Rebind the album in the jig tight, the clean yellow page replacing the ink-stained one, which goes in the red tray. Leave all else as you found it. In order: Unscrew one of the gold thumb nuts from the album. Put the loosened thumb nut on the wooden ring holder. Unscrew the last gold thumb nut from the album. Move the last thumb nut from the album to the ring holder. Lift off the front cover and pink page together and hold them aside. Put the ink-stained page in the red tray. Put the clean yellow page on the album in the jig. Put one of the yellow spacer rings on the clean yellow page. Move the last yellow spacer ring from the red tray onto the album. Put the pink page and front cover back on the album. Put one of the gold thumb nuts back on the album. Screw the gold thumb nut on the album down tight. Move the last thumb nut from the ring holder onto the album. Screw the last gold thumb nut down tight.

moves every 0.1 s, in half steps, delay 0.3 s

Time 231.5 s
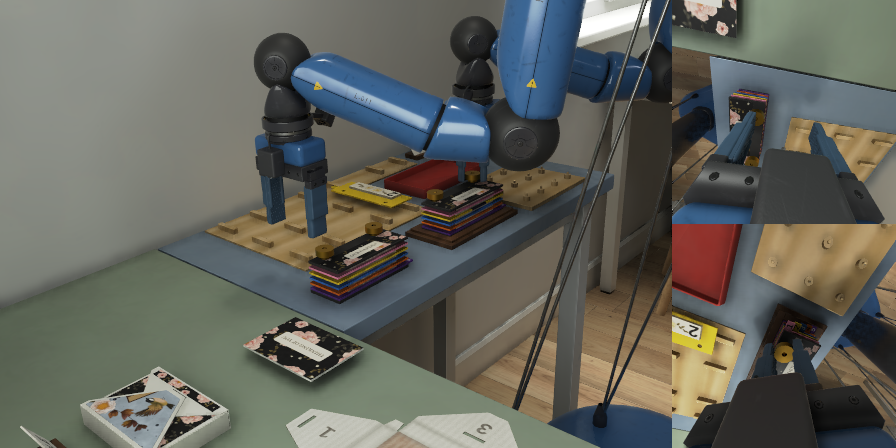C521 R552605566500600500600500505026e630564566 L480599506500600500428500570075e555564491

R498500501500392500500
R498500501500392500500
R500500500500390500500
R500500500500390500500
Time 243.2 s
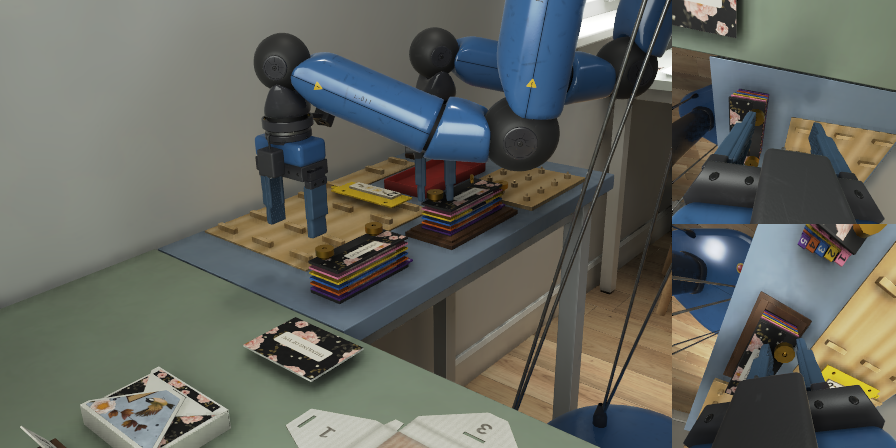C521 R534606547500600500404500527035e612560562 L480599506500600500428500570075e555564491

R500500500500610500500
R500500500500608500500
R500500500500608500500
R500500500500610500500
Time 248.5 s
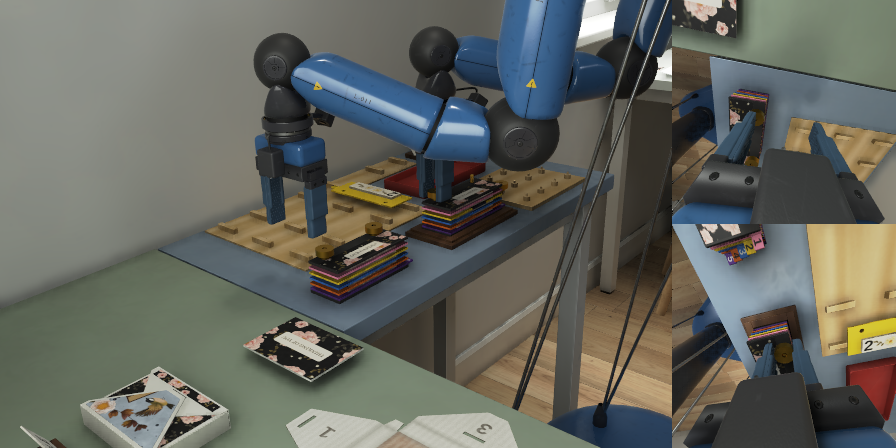C521 R534606547500600500419500558025e612560562 L480599506500600500428500570075e555564491

R502498499501390502500
R502498499501392502500
R500498500502392499500
R500498500502390499500
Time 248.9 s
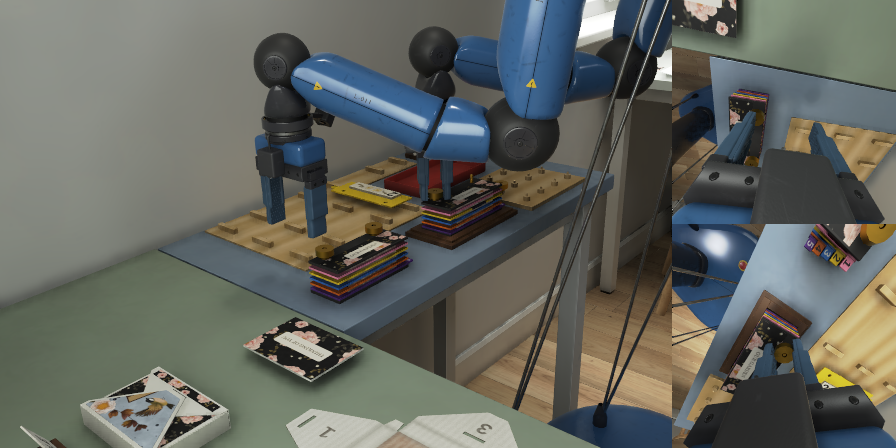C521 R534606547500600499402499478025e612560562 L480599506500600500428500570075e555564491

R500498500500390500500
R501498502500390500500
R501498502500398500510
R502498499502438499509
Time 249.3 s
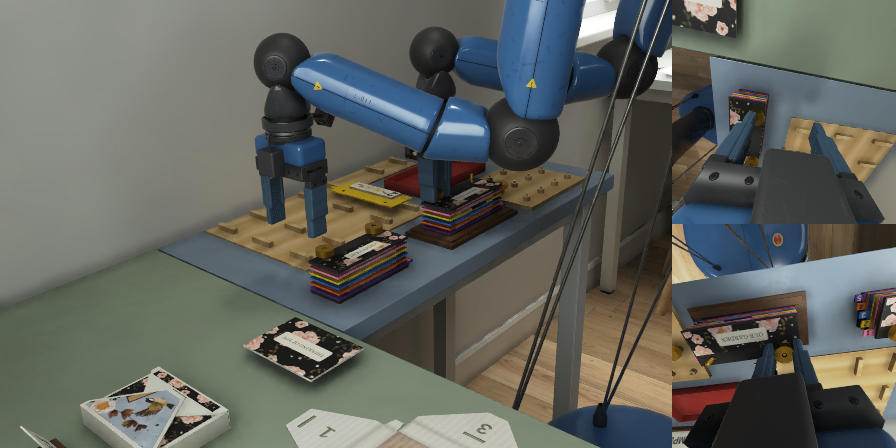C521 R534606547500600500451500413025e612560561 L480599506500600500428500570075e555564491

R502498499502480499500
hold
R500498500
hold
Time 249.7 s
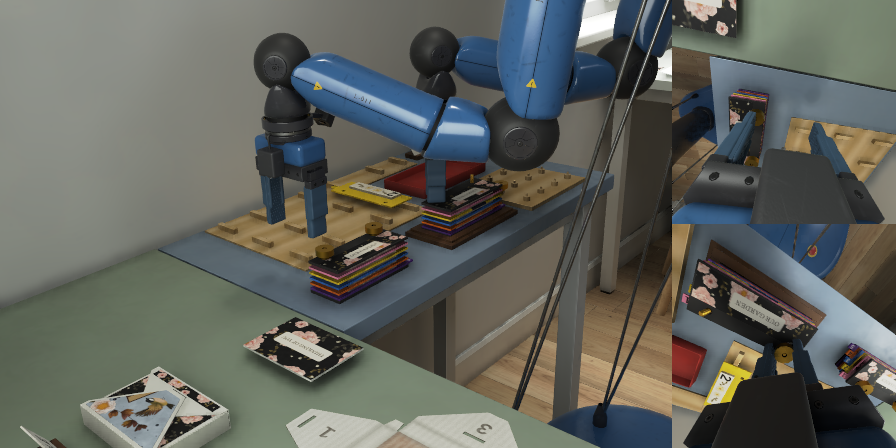C521 R534606547500600500497500400034e612560561 L480599506500600500428500570075e555564491

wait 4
R500502500
hold
hold
hold
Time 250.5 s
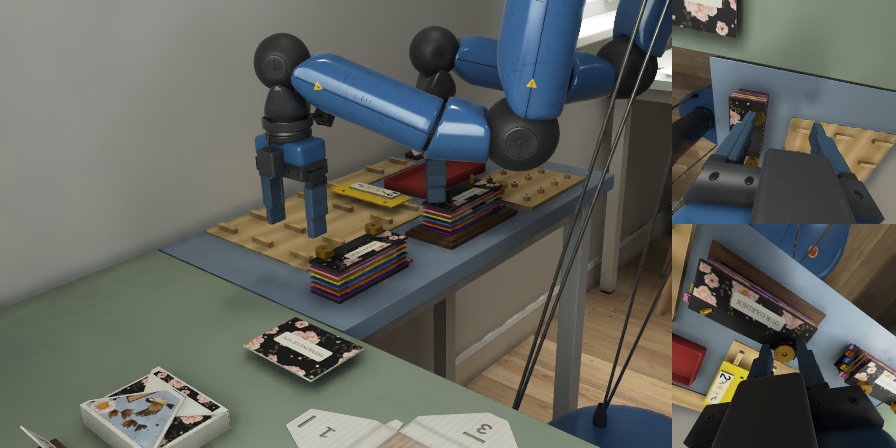C521 R534606547500600500497500400034e612560561 L480599506500600500428500570075e555564491

R500498500500546500500
R500498500500592500500
R500500500500608500500
R500500500500608500500
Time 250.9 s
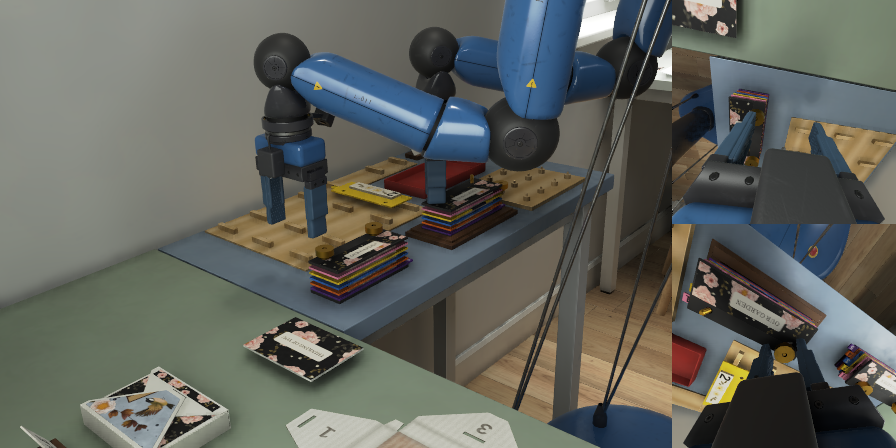C521 R534606547500600500483500402034e612560561 L480599506500600500428500570075e555564491

R500500500500608500500
R500498500500610500500
R501500502500610500500
R500500500500608500500
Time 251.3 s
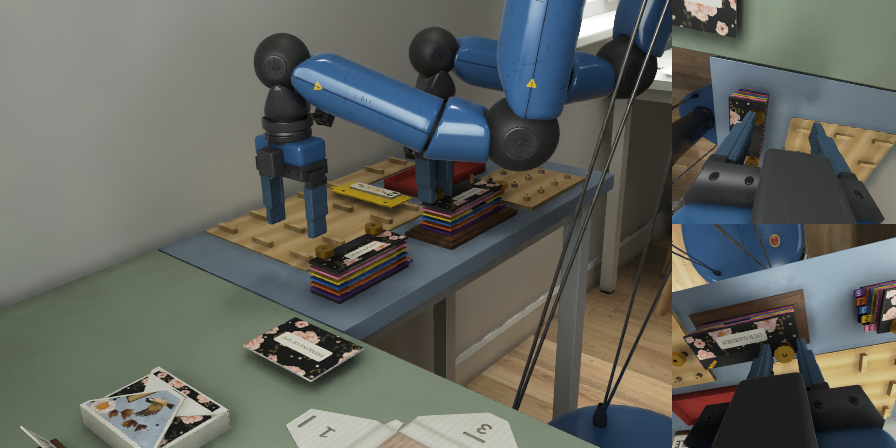C521 R534606547500600500416500446034e612560561 L480599506500600500428500570075e555564491

R502500499500608500500
R502498499500610500500
R500500500500610500500
R500500500500608500500
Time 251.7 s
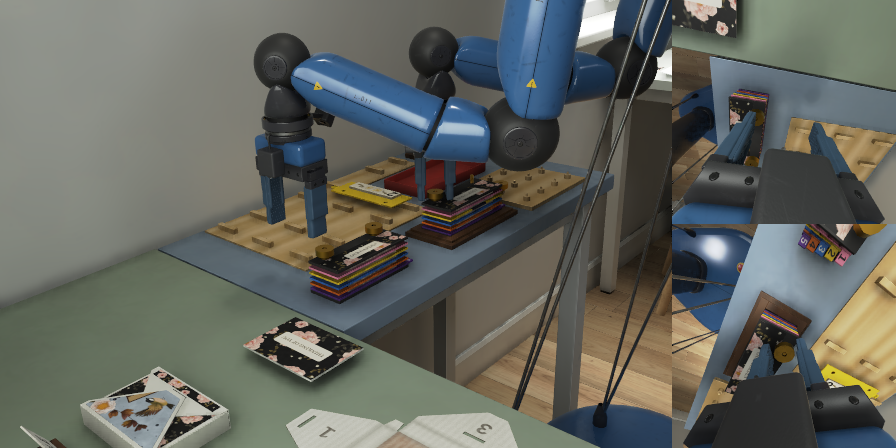C521 R534606547500600500404500526034e612560561 L480599506500600500428500570075e555564491

R500500500500608500500
R500498500500610500500
R500498500500610500500
R500500500500608500500
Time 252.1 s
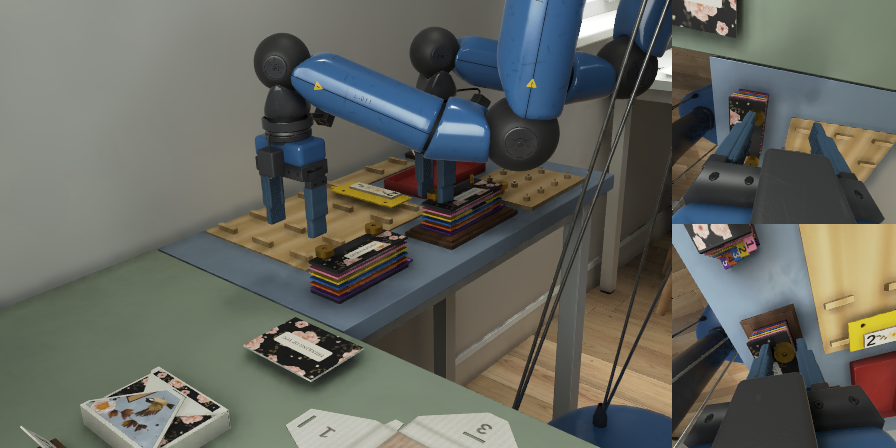C521 R534606547500600500455500589034e612560562 L480599506500600500428500570075e555564491

R500500500500608500500
R500500500500610500500
R500500500500610500500
R500500500500608500500
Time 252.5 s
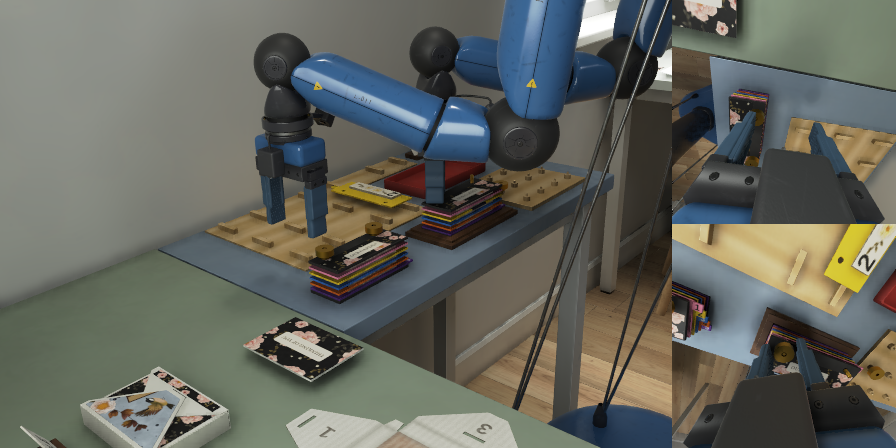C521 R534606547500600500536500593034e612560561 L480599506500600500428500570075e555564491

R500498500500608500500
R500498500500608500500
R500500500498608501500
R502500499500610500500
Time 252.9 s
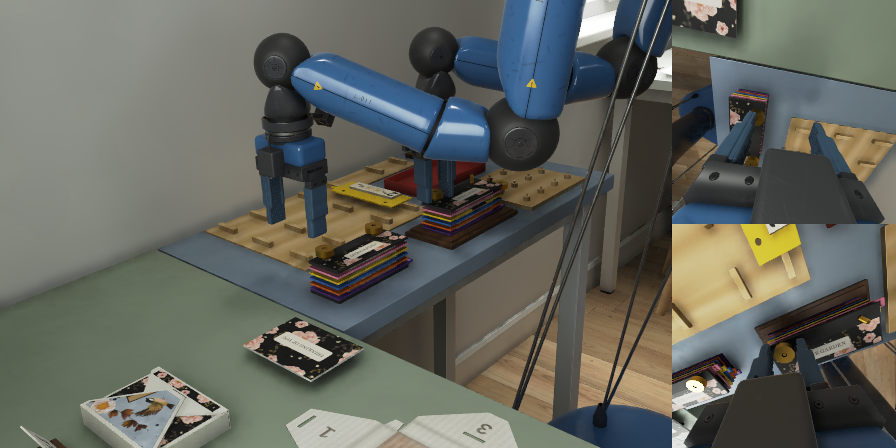C521 R534606547500600500594500535034e612560561 L480599506500600500428500570075e555564491

R502500499500610500500
R500500500500608500500
R501500502500608500500
R500498500500602500500
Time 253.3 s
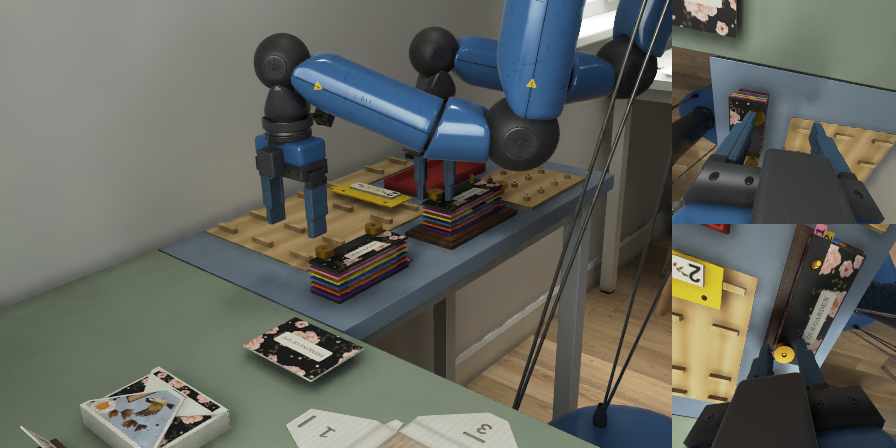C521 R534606547500600500589500454034e612560561 L480599506500600500428500570075e555564491

R500498500500564500500
hold
R500500500
R500500500500500500466
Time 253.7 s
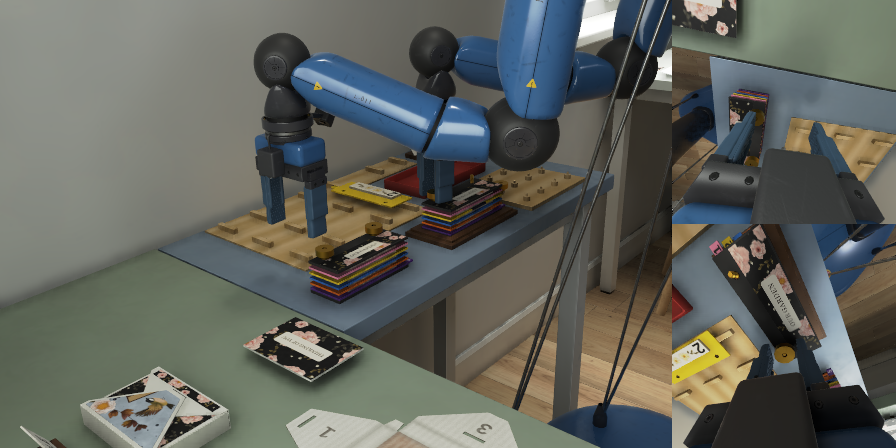C521 R534606547500600500539500408034e612560562 L480599506500600500428500570075e555564491

hold
hold
hold
hold
hold
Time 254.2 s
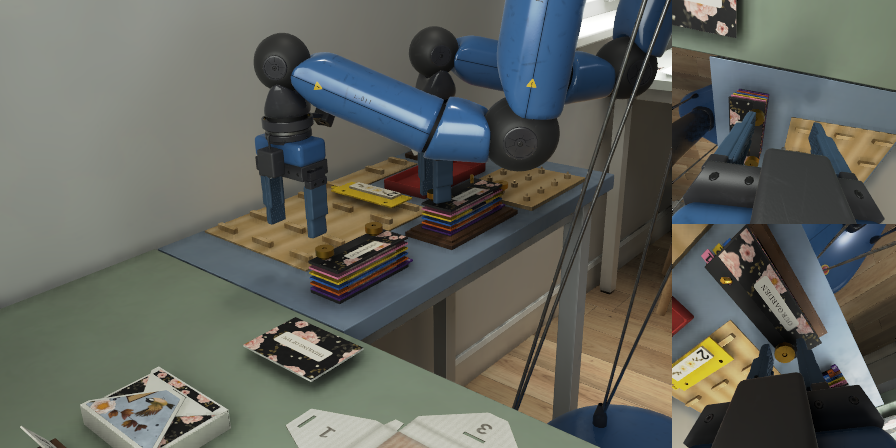C521 R534606547500600500538500408032e612560562 L480599506500600500428500570075e555564491

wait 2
R500500500500452500500
R500500500500406500500
R500500500501394502500
R500500500501392502500
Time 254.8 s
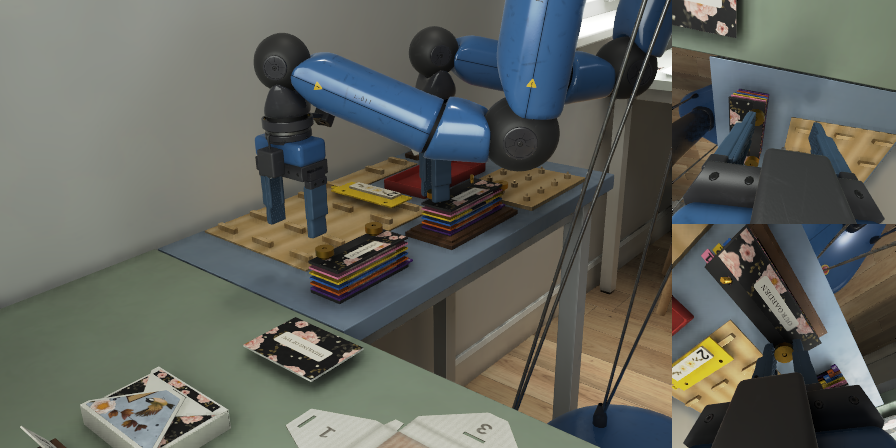C521 R534606547500600500543500410025e612560562 L480599506500600500428500570075e555564491

R500500500500390500500
R500500500500390500500
R502500499500390500500
R502500499500392500500
